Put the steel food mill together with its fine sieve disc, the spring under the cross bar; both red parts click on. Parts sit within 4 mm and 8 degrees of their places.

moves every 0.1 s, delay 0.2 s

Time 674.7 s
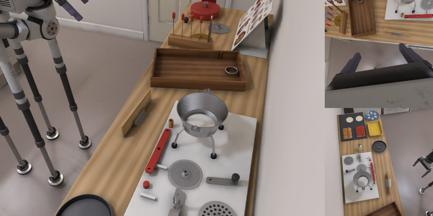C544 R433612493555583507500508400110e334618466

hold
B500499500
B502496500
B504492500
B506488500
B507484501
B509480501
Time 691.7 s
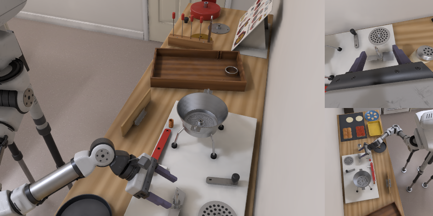C544 R508684356580556481477500403074e380675335

R506507502500500500460
R512513504500500500460
R514517503500499500460
R513515499
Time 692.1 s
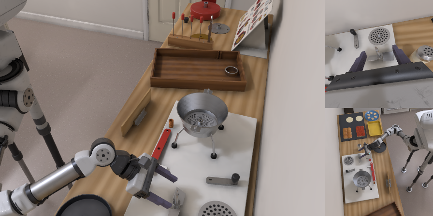C544 R509685356580556481477500403074e381676335

R507510498500500500469
hold
R500500501
R500499501500500500466
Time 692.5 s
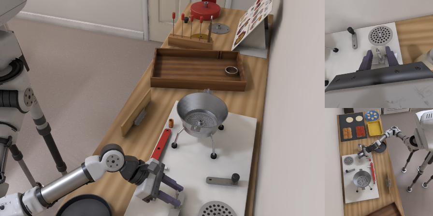C544 R514691356580557481478500402034e385679336

hold
R500500500
hold
hold
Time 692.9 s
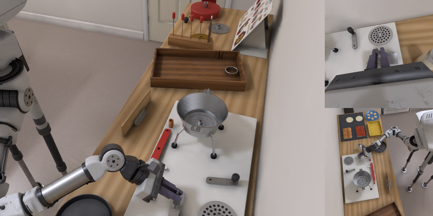C544 R514691357580557481478500403009e385679336

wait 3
R501489501
R502476504
R504465515
R507461526
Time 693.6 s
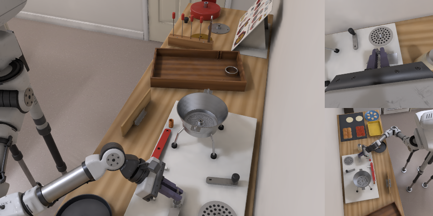C544 R515688357580557481478499403009e386678336

R510458533
R511457534
R510457535e534468501
R510457535
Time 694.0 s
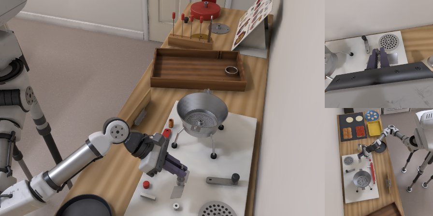C544 R518672368580557481478499403009e396669334

R511458535
R511459535500499499500
R512464539
R513471543
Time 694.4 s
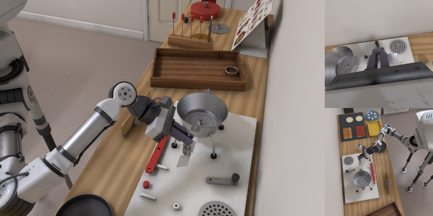C544 R523652384580557482478499402009e415652337

R515482548500500500500
R516493551
R517503552
R517510550
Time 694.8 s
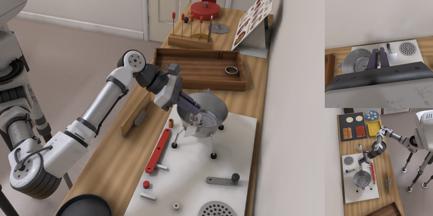C544 R528644401580557482478499402009e427644344

R518520546
R517527541
R513535529
R508539517
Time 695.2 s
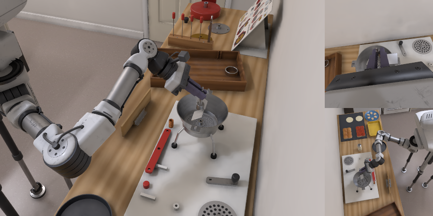C544 R536650421580557482478499402009e443641356

R503534507
R500526502
R499514500
hold
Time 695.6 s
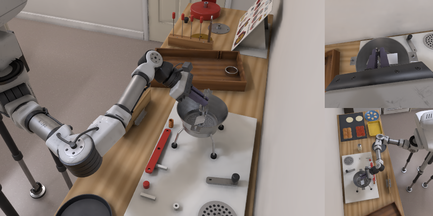C544 R539665428581556482479499402009e449647361

hold
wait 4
R500500500
R501501501500501500500
R501503501
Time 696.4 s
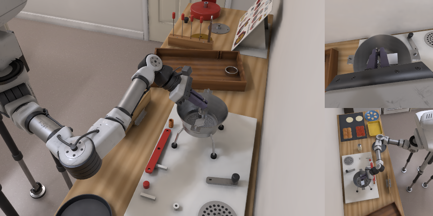C544 R539667428580557482479499402009e449649361

R500504501500501500500
R499505500
R499505500
R500504500
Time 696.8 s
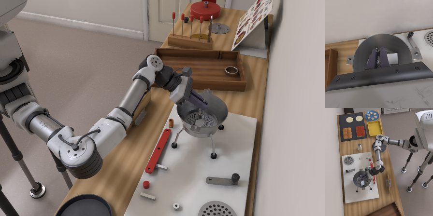C544 R539668428580557481477499403009e449650361

R500504500
R500505500
R500505500
R500505500
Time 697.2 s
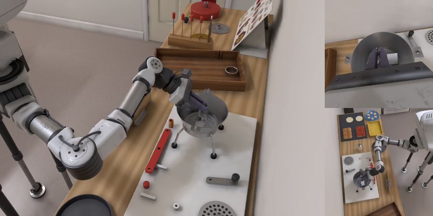C544 R539670428580557481477499403009e449651361

R500505500
R500504500
hold
hold
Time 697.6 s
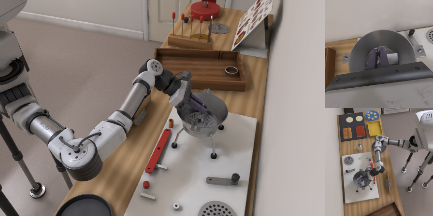C544 R539673428580557481477499403009e449652361

R500500500500500500518
hold
hold
hold
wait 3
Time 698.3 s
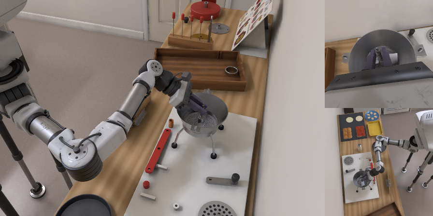C544 R539673428580557481477500403026e449652361

hold
R493492501
R484483504500499500519
R472479508500496500500
R463480513500491501500
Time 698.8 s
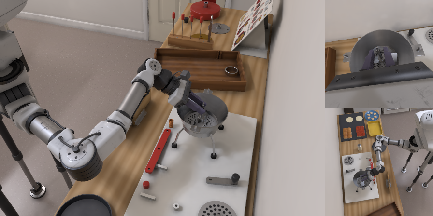C544 R536669429580557481478500402027e449651360

R457488517500487503500
R454497519500484503500
R455511519499482503500e481507483
R459523517499482503500e479514481
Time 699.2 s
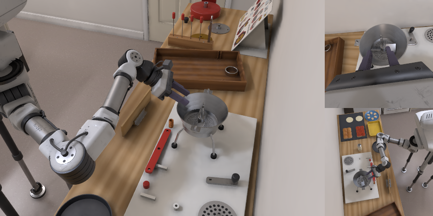C544 R521664435581558493492499400046e445649357

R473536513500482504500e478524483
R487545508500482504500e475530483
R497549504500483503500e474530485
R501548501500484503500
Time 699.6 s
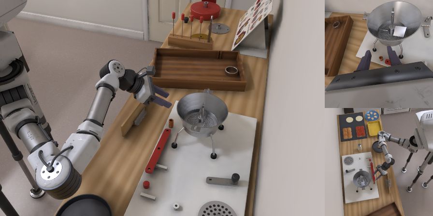C544 R507677441577562516521499402046e434658348

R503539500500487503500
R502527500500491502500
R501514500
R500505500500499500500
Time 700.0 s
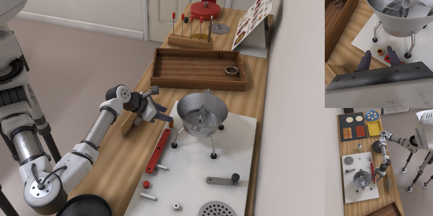C544 R507693442571564529538500407046e427666345

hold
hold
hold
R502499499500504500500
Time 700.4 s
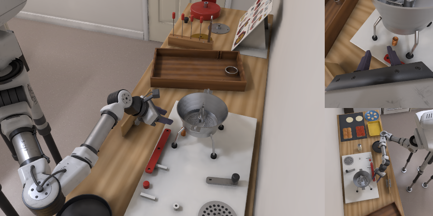C544 R507695442570565530540500408046e425668344

R504500497500509500500
R506501496500514500500
R508500495500517500500
R509500494500519500500
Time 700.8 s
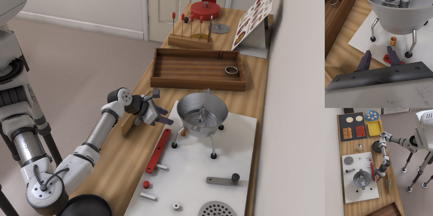C544 R509695441573565522529500404046e429669346

R508500493500519499500
R508500494499519499500
R507500494499518500500
R505500496500514500500
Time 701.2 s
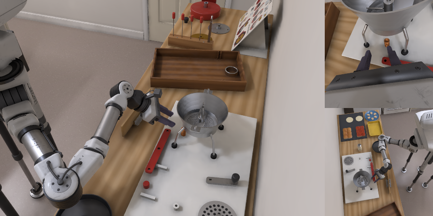C544 R512695438576564504506500400046e435671351

R504500497500510500500
R502500498500505500500
R500501499500502500500
hold
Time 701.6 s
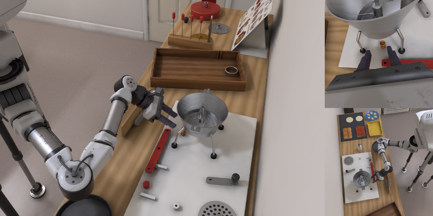C544 R514695437576564490487500401046e442672357

R500500501
hold
hold
hold
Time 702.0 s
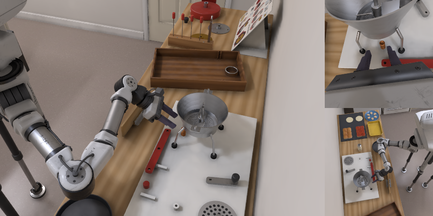C544 R514695437576564489486500401046e443672358

R507503495e498497497
R514506490500500500490
R517511489
R517514492
R515515495
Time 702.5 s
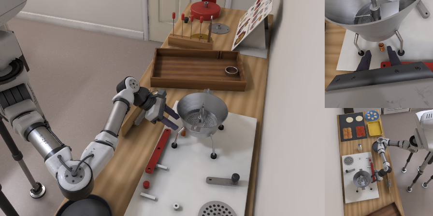C544 R517696435576564489486500401046e442671357

R512514497
R506509499
hold
R500500500
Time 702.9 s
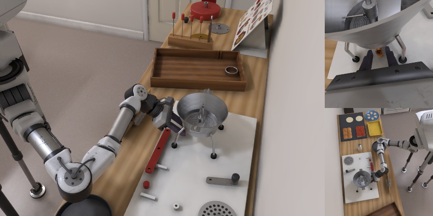C544 R523702432576564489486500401036e441673357

R500500500500500500477
hold
hold
hold
hold
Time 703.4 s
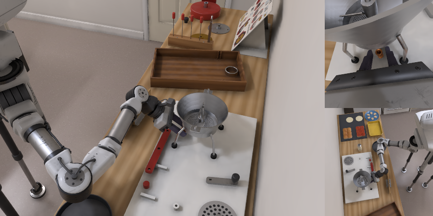C544 R524703432576564489486500401030e441674357

hold
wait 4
R491493501
R482485502
R476473503500499500500
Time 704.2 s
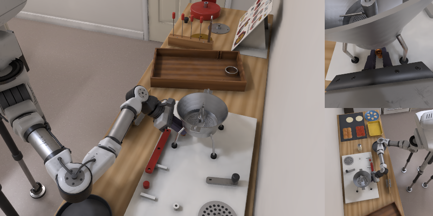C544 R524703432576564489486500401018e441674357

R474463503500498500500
R475456502500497500500
R479452500500497500500
R484449499500496500500
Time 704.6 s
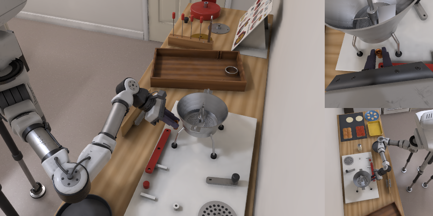C544 R515693433576564490488500401018e440670355

R490448499500496500500
R501450498500496500500
R515454497500496500500
R529460496500495500500
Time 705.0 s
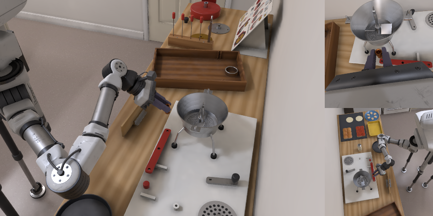C544 R507672433577564495493500400018e440660353

R539466495500496500500
R544472494500496500500
R545479494500496500500
R542494495500496499500
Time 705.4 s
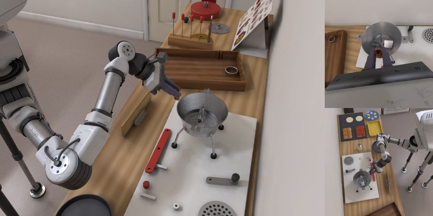C544 R518654431576565499499499400018e443652355

R537509496500497499500
R524518498
R510519499
R502512499
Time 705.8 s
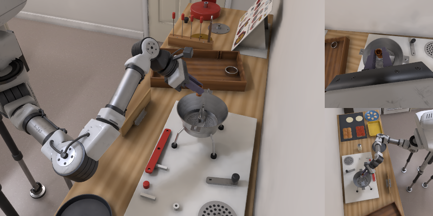C544 R536651429576565503504499400018e447650358

hold
R500501500
hold
hold
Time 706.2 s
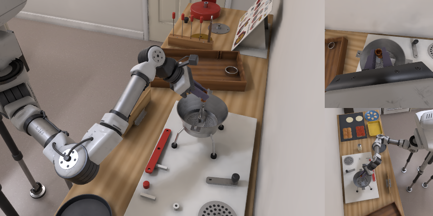C544 R538656429576564503505499400018e446653358

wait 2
R500501500500500499500
R500502501
R500506500
R500508500
R500510500
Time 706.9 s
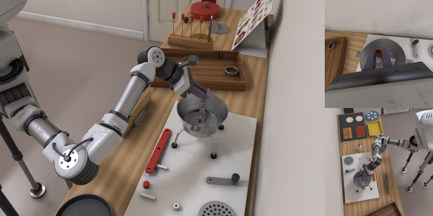C544 R538656429577564503505499400018e446653358

R500510501
R500510500
R500510500
R500510500
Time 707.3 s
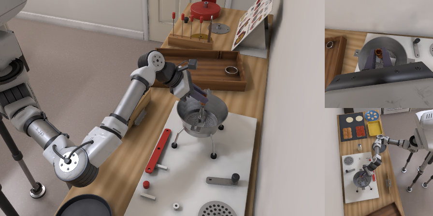C544 R538660429577564503505499400018e446656358

R500509500
hold
hold
R500500500
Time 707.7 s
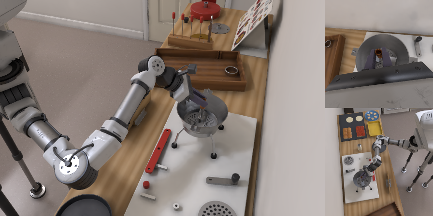C544 R538664429577564503505499400018e445658357

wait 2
R501510500
R501520500
R500523500
R500519499
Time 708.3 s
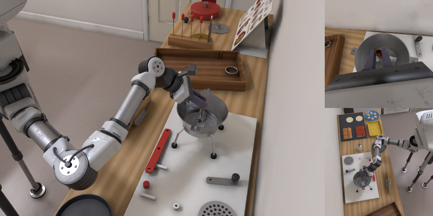C544 R538667429577564503505499400018e445661357

R500514500
R500510500
R500506500
hold
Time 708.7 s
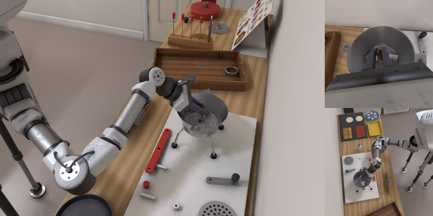C544 R539674429577564503505499400018e444664357

hold
hold
R500501500499500500517
hold
hold
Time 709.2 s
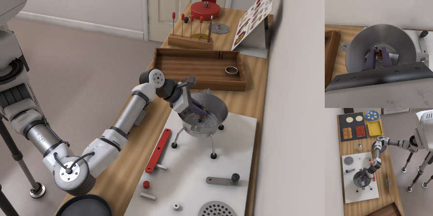C544 R538675429577564503505499400018e443665357

hold
hold
hold
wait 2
R495490499
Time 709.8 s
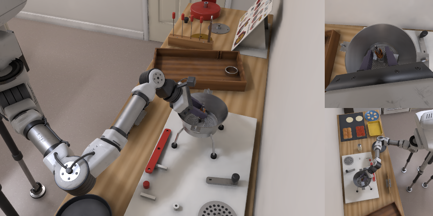C544 R538676429577564503505499400035e443665357

R490479499500499500519
R483475496499495502500
R478478493498491503500
R475484488497487504500
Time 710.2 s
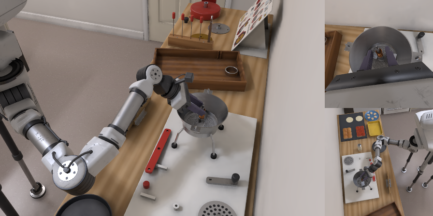C544 R536670429577564504506499400035e443663356

R474490487497484505500
R473496486496483506500
R473500486496483506500
R474505486496483506500
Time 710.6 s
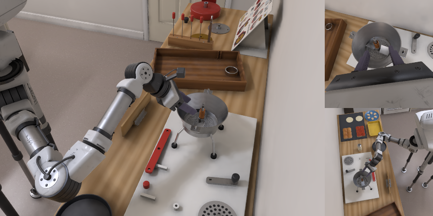C544 R525664424571569515526495404054e435659349

R474510486496483506500
R476515488496483506500
R478519490496483507500
R482524493496483507500
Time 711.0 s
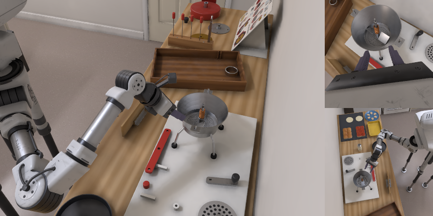C544 R512668417558577528552492415054e423662342

R486527495496483506500
R489531497496482506500
R489532497496482506500
R490532497496483506500
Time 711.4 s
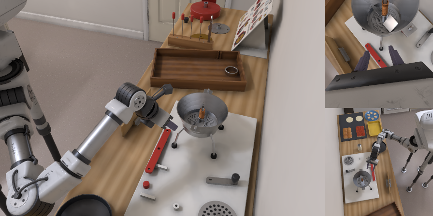C544 R506679415542583537573493432054e418667341

R490531497495484506500
R490530498496484506500
R490528498496484505500
R493522498497488504500
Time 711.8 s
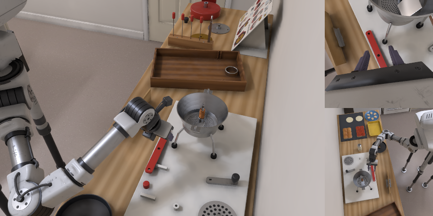C544 R502691414527588539586496449054e418670341

R495515498498492503500
R497508499499496502500
hold
hold
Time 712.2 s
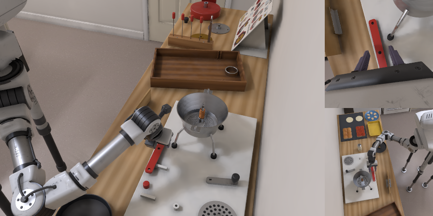C544 R499699414516590540593500464054e418672342

hold
hold
R500509499498499500490
R500519498496498501500
R499522498495498502500
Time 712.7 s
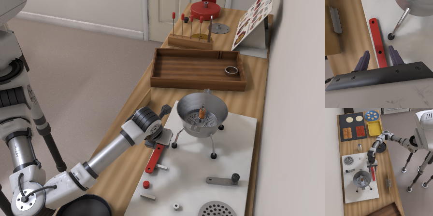C544 R499701413515591539593500464054e418672342

R499519499496498502500
R500512499497499501500
hold
R500501500
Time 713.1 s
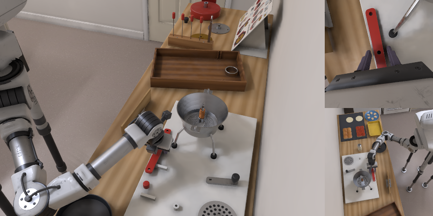C544 R499708413512593534594500467044e419673343

R500501500500500500460
R500501500500500500460
R500501500500500500470
hold
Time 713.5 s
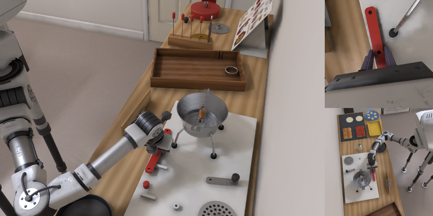C544 R499708413512593534594500467025e419673343

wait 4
R501490501
R501477502
R499462507501500500500e510484501
R498453512e513480502
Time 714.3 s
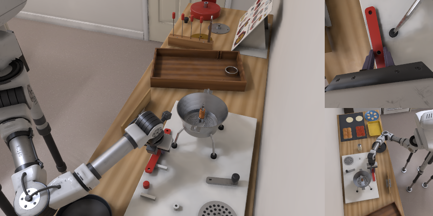C544 R499707413512593534594500467025e420672343

R498449514501500499500
R500449515502499499500
R505449516
R512451516502500500500
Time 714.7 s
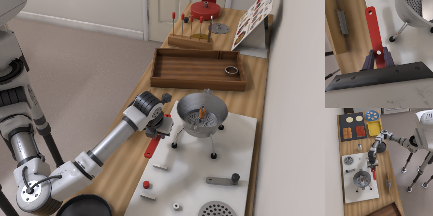C544 R498689417513593534594499467025e425664343

R523456515502500499500
R533462513
R541469511501499499500
R545476510501499499500
